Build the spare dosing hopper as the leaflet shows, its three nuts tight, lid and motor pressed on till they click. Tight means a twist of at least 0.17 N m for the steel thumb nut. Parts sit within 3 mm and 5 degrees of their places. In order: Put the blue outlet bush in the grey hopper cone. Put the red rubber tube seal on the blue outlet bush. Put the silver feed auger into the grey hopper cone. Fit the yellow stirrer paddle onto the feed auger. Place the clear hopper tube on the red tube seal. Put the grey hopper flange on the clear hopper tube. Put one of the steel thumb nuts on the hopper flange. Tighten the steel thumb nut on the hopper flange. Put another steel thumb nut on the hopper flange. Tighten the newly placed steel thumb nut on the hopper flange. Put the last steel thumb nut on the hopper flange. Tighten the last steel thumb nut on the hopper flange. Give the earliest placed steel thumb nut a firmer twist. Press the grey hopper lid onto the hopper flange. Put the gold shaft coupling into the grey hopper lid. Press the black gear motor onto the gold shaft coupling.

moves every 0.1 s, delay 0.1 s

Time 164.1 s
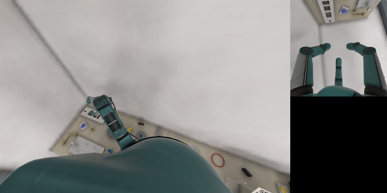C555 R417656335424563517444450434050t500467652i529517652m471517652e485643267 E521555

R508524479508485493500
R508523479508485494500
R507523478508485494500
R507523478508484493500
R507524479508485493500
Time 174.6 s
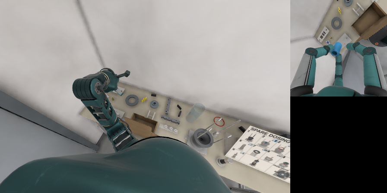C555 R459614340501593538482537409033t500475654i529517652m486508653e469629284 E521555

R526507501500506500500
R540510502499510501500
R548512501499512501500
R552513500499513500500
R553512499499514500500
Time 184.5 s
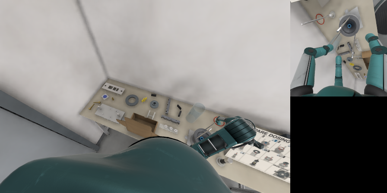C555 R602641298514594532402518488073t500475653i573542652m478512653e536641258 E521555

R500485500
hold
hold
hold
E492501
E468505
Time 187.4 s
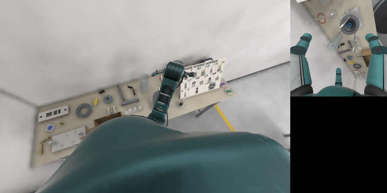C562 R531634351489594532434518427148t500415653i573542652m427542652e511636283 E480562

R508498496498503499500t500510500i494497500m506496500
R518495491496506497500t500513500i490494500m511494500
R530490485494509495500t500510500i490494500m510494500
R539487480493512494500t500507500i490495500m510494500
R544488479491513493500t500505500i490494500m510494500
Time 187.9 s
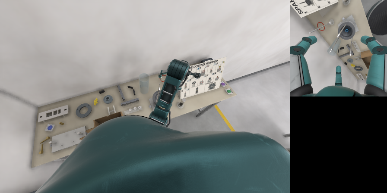C562 R541631346497596527428516432125t500429653i562536653m439535653e514634285 E480562

R544492482491513494500t500504500i490494500m510494500
R536500489492511496500t500506500i490494500m510494500
R525509497493508498500t500507500i490494500m510494500
R514510501t500508500i490494500m510494500
Rt500508500i490494499m510494498
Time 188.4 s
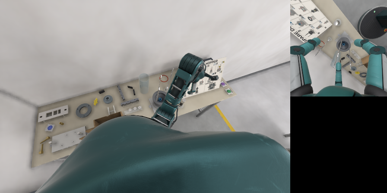C562 R559631339507599513417513445095t500439653i546527653m454526653e521629288 E480562

R500500501500500499500t500509500i490494494m510494493
Rt500509500i490494489m510494489
R500500500t500509500i489494486m511494487
Rt500512494i490494490m510494491
Rt500512489i491495495m509495495 B502500503
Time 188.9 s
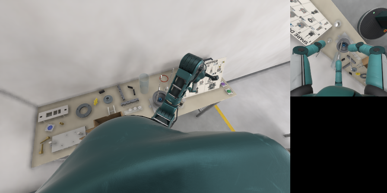C562 R560631340508599513417514445058t500453653i529517640m472516640e521629289 E480562

Rt500511486i492495498m508496498 B506500512
Rt500511489 B512500526
R498500502t500509495i495497500m505497500 B518501540
R497501503t500507498i496498500 B524501552
Rt500506500 B529502561
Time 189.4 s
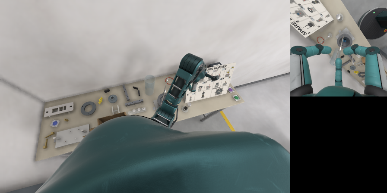C562 R560631340508599513417514445031t500472637i519511637m482511637e522629288 E480562

R497500502t500505500 B533502569
Rt500506500 B536502574
Rt500504498i495497497m505497497 B537503576
R499500500t500502500i501500500m500500499 B537503578
Rt500501500m499501500 B535503574
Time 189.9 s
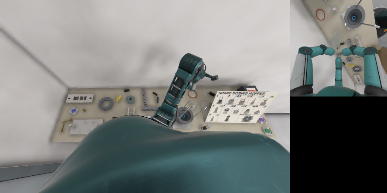C562 R560631340508599513417514445019t500480636i515508635m485509635e523629286 E480562

Ri502501501 B533502568
B529502560
B524501551
B519501540
R502499497 B513501527
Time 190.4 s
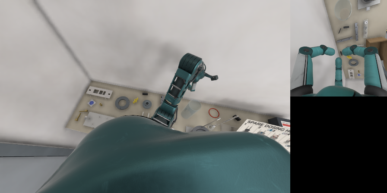C562 R560631340508599512417514445022t500480636i517510636m483510636e522629287 E480562

B507501514
R503499498 B504500499
R502499498 B507500485
B514500471
R500501501 B521500458
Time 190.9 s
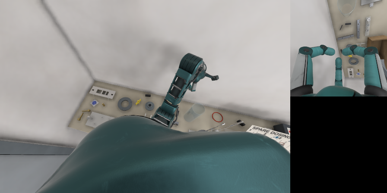C562 R560631340508599513417514445022t500480636i517510636m483510636e520629289 E480562

B527499445
B531498434
R501501501500501500500 B535498427
B538498424
B539497421
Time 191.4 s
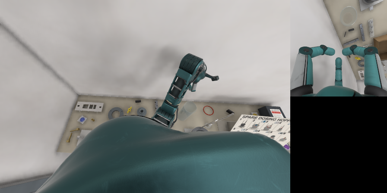C562 R561631339508599513417514446022t500480636i517510636m483510636e520629287 E480562

B538497420
R500500501 B536497425
B534498432
B530498441
B525498450
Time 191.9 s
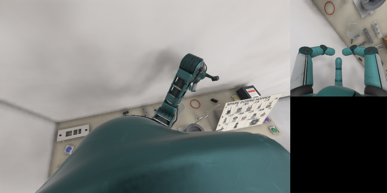C562 R561631339508599513417514446022t500480636i517510636m483510636e520629287 E480562

R500499499 B518499463
B512499478
R499499498 B505499491
R498499498
hold
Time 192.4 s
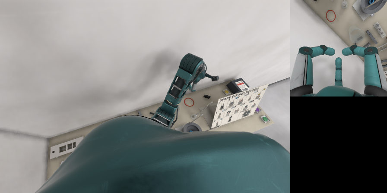C562 R560631339508599513417514446022t500480636i517510636m483510636e521629288 E480562

hold
hold
hold
R500502501 B500500500
R500506500e500507500
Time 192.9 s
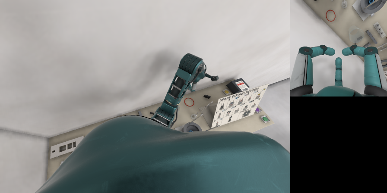C562 R560631339508599513417514446022t500480636i517510636m483510636e521629288 E480562

R500513499e500514500
R500520499e500520499
R500526500e498523497
R500526500e498524497
R499523500e499522499
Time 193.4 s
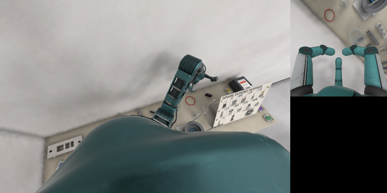C562 R560633339508599513417514446022t500480636i517510636m483510636e520629288 E480562

R500519500e500520501
R500520500e500520501
R500520500e500520501
R500521500e500521500
R500520500e500521500
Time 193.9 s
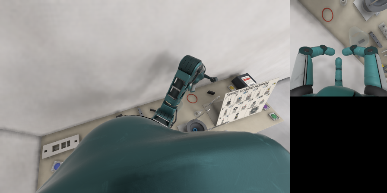C562 R560633339508599513417514446022t500480636i517510636m483510636e520629287 E480562

R500519500e501520501
R500519500e500520501
R500518500e501519502
R500513500e502516504
hold
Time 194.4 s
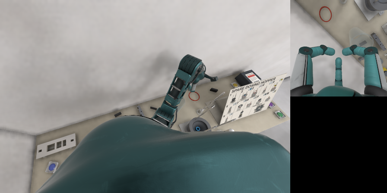C562 R560632339508599513417514446022t500480636i517510636m483510636e520629288 E480562

hold
hold
hold
hold
R505511502499500501500
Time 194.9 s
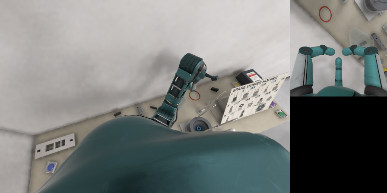C562 R560631339508599513417514446022t500480636i517510636m483510636e521629289 E480562

R512522505498500501500
R519533507497499501500
R523540509497499501500
R525545509497499502500
R525546510498499502500
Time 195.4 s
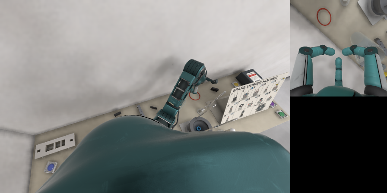C562 R568646343506600508417509445022t500480636i517510636m483510636e522631285 E480562

R525547510498499502500
R526547509498499501500
R526546509498499501500
R525545509498499501500
R524544508498499501500
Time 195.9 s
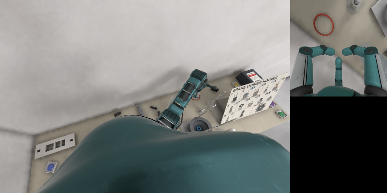C562 R582671347501600502418502443022t500480636i517510636m483510636e526629285 E480562

R523542507499499500500
R519533506500499500500
R513523504500499500500
R507512502
hold
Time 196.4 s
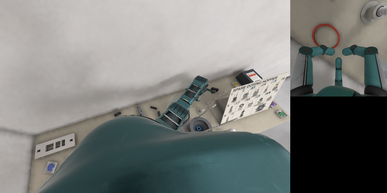C562 R591688350499600500419499441022t500480636i517510636m483510636e534621290 E480562

hold
hold
hold
R500502501
R500504501
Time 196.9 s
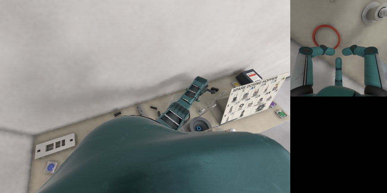C562 R591689350500600500419500441022t500480636i517510636m483510636e534621290 E480562

R500505500
R500506500
R500506500
R500505500
R500505500
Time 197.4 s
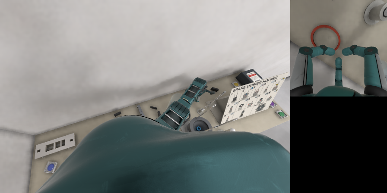C562 R591692350500600500419500441022t500480636i517510636m483510636e535620291 E480562

R500505501
R500505500
R500505500
R500505500
R500505500
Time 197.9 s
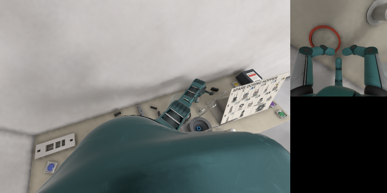C562 R591695350500600500419500441022t500480636i517510636m483510636e536619292 E480562

R500505500
R500506500
R500505500
R500505500
R500505500
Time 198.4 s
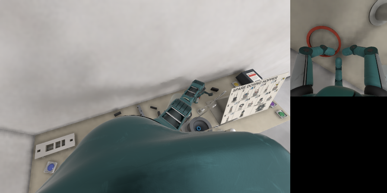C562 R591697351500600500419500441022t500480636i517510636m483510636e537618293 E480562

R500505500
R499506500
R500505500500501499500
R500505500
R500505500500500500500
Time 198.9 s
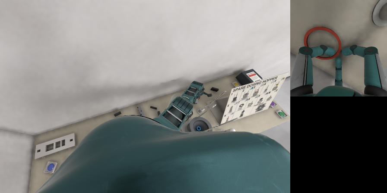C562 R591700351500600500419500442022t500480636i517510636m483510636e538615294 E480562

R500506500
R500505500
R500500499m500500501
Rt500499501i501500501
Rm500500501
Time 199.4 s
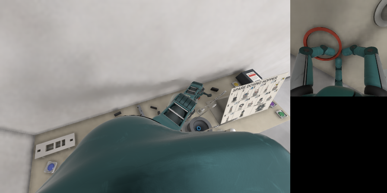C562 R592701351500600500419500442022t500481636i516509636m483510636e540612297 E480562

hold
hold
Rt500500501
Rt500504500i497498500m503498500
Rt500505500i496498500m504498500
Rt500505500i496498500m504498500
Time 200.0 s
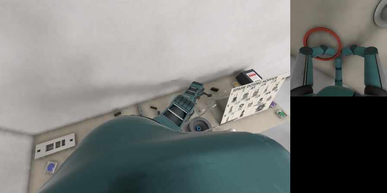C562 R592701351500600500419500442020t500482636i516509636m484509636e539613296 E480562

R499500500t500504500i496498500m504498500
Rt500504500i496498500m504498500
Rt500504500i496498500m504498500
R500501500t500499500i500500501m500500501
R500501500t500501499i497499498m503498498
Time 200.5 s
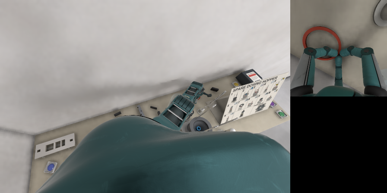C562 R591701351500600500419500442008t500488637i511506637m489506637e539614295 E480562

Rt500502497i496498496m504498496
R500500500t500503498
Ri496498497m504498497
Ri496498498
hold
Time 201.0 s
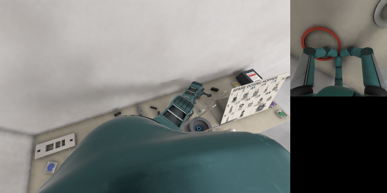C562 R591701351500600500419500442007t500488636i510506636m490506636e538614295 E480562

hold
R500500500
hold
hold
R500496500
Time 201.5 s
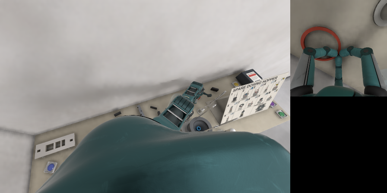C562 R591701351500600500419500442007t500488636i510506636m490506636e538614295 E480562

R500492500
R500489500
R500487500
R499481499500501499500
R498473498501501498500
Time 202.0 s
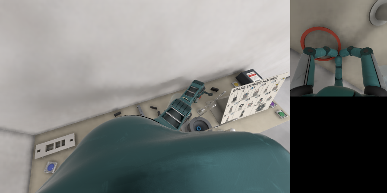C562 R591697351500600500419500442007t500488636i510506636m490506636e536618293 E480562

R495464494501503496500
R493457491502505494500
R495450492502506493500
R498446495502506493500
R501444499502506493500
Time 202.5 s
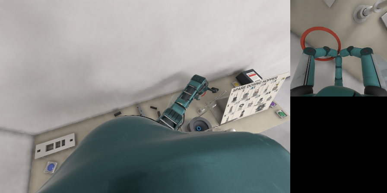C562 R589677348509600503416509447007t500488636i510506636m490506636e528628285 E480562

R501444501502507493500
R501444499502508493500
R499448495502508494500t500503499i496497497m503497498
R499459490502508495500
R499473487501507497500
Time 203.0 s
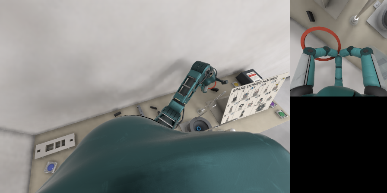C562 R590648346522597506412523459007t500488636i510506636m490506636e527627288 E480562

R500487490500505499500
Ri496497496m503497497
Ri496497496m503497497
Rm503497498
R499499500i497497497m503497498
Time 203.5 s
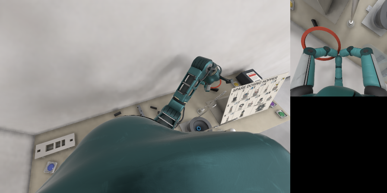C562 R590640342525597505409526466007t500488636i510506636m490506636e527626289 E480562

R499496500i497497497m503497498e500497500
R500491500i497497496m503497497e500491500
R500484500i497497496m503497497e500484499
R500478500i497497497m503497497e500479500
R500473500i497497497m503497497e501477501
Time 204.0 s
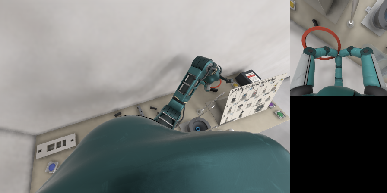C562 R590640342525597505410525466007t500488636i510506636m490506636e527626289 E480562

R500474500i497497497m503497497e501478501
R500477500i497497497m503497497e500479501
R500479500i497497497m503497497e500480500
R500481500i497497497m503496497e499480499
R500479500i497497497m503496497e499479499
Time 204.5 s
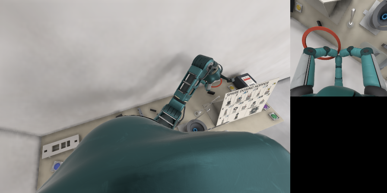C562 R590638342525597505410525466007t500488636i510506636m490506636e528625290 E480562

R500479500i497497497m503496497e499479499
R500478500i497497497m503496497e500479500
R500479500i497497497m503496497e500480500
R500480500i497497497m503496497e499480499
R500481500i497497498m503496497e499480499
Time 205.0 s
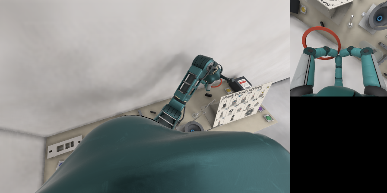C562 R590638342525597505410525466007t500488636i510506636m490506636e528625290 E480562

R500483500i497497498m503496497e498481498
R500488500i497497498m503496497e498485498
R499494500i497497497m503496497e498492498
Ri497497497m503496497
Ri497497497m503496497
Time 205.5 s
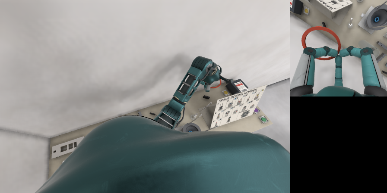C562 R590641342525597505410525466007t500488636i510506636m490506636e527626289 E480562

Ri498497497m503496497
Ri498497497m502496497
R500500498i498496497m502496497
R497500489501503500500i498496498m502496497
R493500479501507500500i498496498m502496497
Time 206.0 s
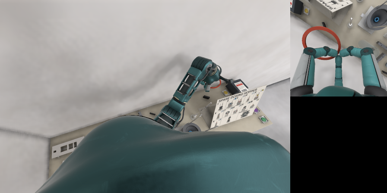C562 R589641342525597505409526466007t500488636i510506636m490506636e527626289 E480562

R490499467500512501500i498496497m502496497
R487499458500514501500i498496497m502496497
R486500454501516501500i498496497m502496497
R486500452500516501500i498496498m502496498
R486500452500517501500i498496498m502496498
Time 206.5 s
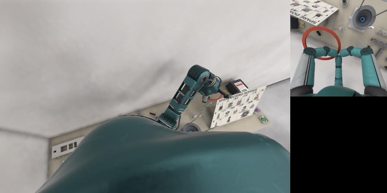C562 R583640322525597502404525489007t500488636i510506636m490506636e523633281 E480562

R485500452500517501500i498496498m502496498
R485500452500517501500i498496497m502496497
R485500452500516501500i498496497m502496497
R486503456500516501500i498496497m502496497
R488506462500515502500i498496497m502496497
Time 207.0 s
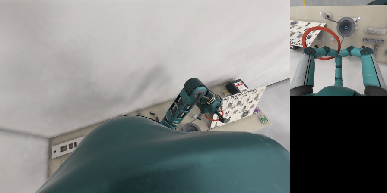C562 R575641297524597496404524517007t500488636i510506636m490506636e518639271 E480562

R493512477500509501500i498496497m502496497
R498517491i498496498m502496498
R500513499499501500500i498496498m502496498
Ri498496498m502496498
Ri498496497m502496497
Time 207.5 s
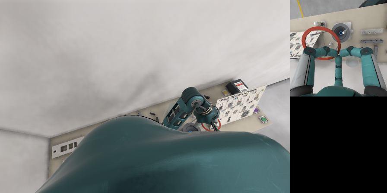C562 R573646289522597494407523529007t500488636i510506636m490506636e513642264 E480562

Ri498496497m502496497
R500502500i498496497m502496497
R499512501i498496497m502496497
R497525502i498496497m502496497
R497535502i498496498m502496498
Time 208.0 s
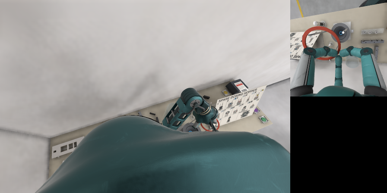C562 R573650289522597493407523529007t500488636i510506636m490506636e512643263 E480562

R498539501i498496498m502496498
R500541500i498496498m502496498
R500542499i498496498m502496497
R500542499i498496498m502496497
R499541500i498496497m502496497
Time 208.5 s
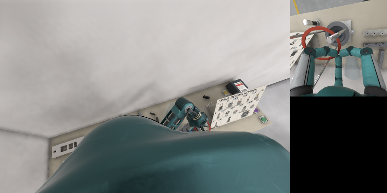C562 R572671289522597493407523528007t500488636i510506636m490506636e504645254 E480562

R499541500i498496497m502496497
R500541500i498496497m502496497
R500541500i498496497m502496497
R500538500i498496498m502496498
R500530500i498496498m502496498
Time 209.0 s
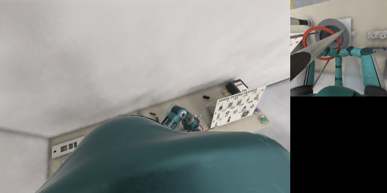C562 R572693289522597493407523529007t500488636i510506636m490506636e499646249 E480562

R500521500i498496498m502496498
R499516500i498496498m502496497
R499513500i498496498m502496497
R500508500i498496497m502496497
Ri498496497m502496497
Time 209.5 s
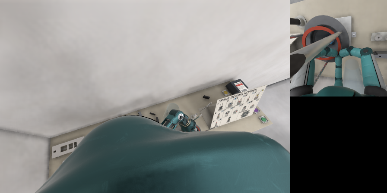C562 R572704289522597493407523529007t500488636i510506636m490506636e499646249 E480562

Ri498496497m502496497
Ri498496498m502496498
Rt500502499i499497498m502497498
Rt500501499i500499499m501499499
Rt500499500i501500500m499500500
